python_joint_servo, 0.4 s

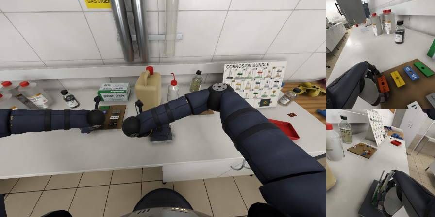R joints 86 -2 -107 100 -109 115 16, 442 0 59, 37 2 -93, 5 -100 0, 5, tips 18 32 106, 18 60 108, 6 44 65, -10 42 58, -22 41 53. L joints 96 56 -127 114 -135 88 -9, 507 381 26, 41 2 -91, 5 -100 0, 30, tips 15 -15 124, 15 -76 125, 6 -44 69, -10 -40 61, -21 -40 55. Torso joints 679. Base. Camera 130 -2 560, 68 -2 -73, -3 -100 0
right.servo_j([1.504, -0.034, -1.868, 1.740, -1.896, 2.001, 0.286])
right.gripper.move(0.005)
right.move_thumb(0.018, 0.032, 0.106)
right.move_index(0.018, 0.060, 0.108)
right.move_middle(0.006, 0.044, 0.065)
right.move_ring(-0.010, 0.042, 0.058)
right.move_little(-0.022, 0.041, 0.053)
left.servo_j([1.679, 0.978, -2.217, 1.984, -2.356, 1.532, -0.160])
left.gripper.move(0.030)
left.move_thumb(0.015, -0.015, 0.124)
left.move_index(0.015, -0.076, 0.125)
left.move_middle(0.006, -0.044, 0.069)
left.move_ring(-0.010, -0.040, 0.061)
left.move_little(-0.021, -0.040, 0.055)
torso.move(0.679)
base.move(0.000, 0.000, 0.000)

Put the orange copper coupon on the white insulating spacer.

right.servo_j([1.432, -0.031, -1.871, 1.714, -1.972, 2.007, 0.275])
right.gripper.move(0.002)
right.move_thumb(0.018, 0.034, 0.105)
right.move_index(0.018, 0.058, 0.107)
right.move_middle(0.006, 0.044, 0.066)
right.move_ring(-0.010, 0.043, 0.058)
right.move_little(-0.021, 0.041, 0.053)
left.servo_j([1.676, 0.976, -2.218, 1.982, -2.358, 1.530, -0.157])
left.gripper.move(0.015)
left.move_thumb(0.015, -0.021, 0.123)
left.move_index(0.016, -0.070, 0.124)
left.move_middle(0.006, -0.044, 0.066)
left.move_ring(-0.010, -0.041, 0.058)
left.move_little(-0.021, -0.041, 0.052)
